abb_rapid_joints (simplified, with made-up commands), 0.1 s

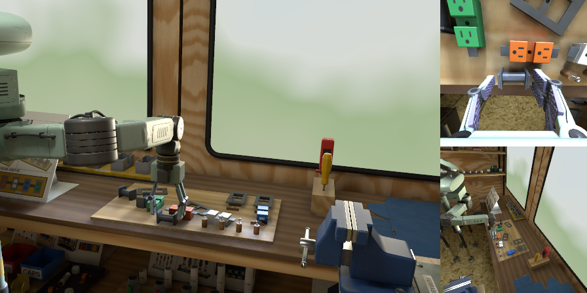R joints 100 100 -92 120 -83 83 0, 548 -272 47, 0 0 -100, 33 -95 0, 72. Torso joints 615. Base. Camera -356 -970 529, 84 49 -24, 52 -86 4
MoveAbsJ [100.2,99.6,-92.4,119.8,-82.8,83.1,0.0], v10, fine, tool0;
g_MoveTo 72.2;
Set_torso [614.6];
Set_base [0.0,0.0,0.0];

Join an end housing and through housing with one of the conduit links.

g_MoveTo 48.2;
Set_base [-0.1,-0.2,0.0];
